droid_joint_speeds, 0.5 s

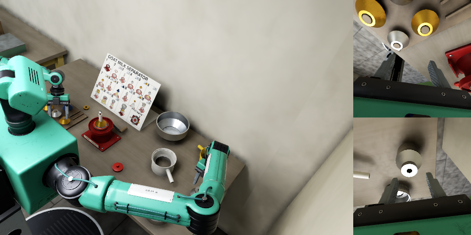R joints 109 66 -122 92 -77 89 -159, 528 -487 109, -27 -1 -96, 3 -100 0, 58. L joints 85 80 -99 128 106 -79 90, 355 320 89, -29 -30 -91, 72 -69 0, 71. Torso joints 570. Base. Camera -201 -720 1171, 63 38 -67, 62 -77 15

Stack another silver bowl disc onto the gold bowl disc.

[0.00, 0.00, 0.00, 0.00, 0.00, 0.00, 0.00, 0.47, -0.11, 0.18, -0.06, 0.09, -0.11, 0.08, -0.11, 0.36, 0.000, 0.000, 0.000, 0.000]
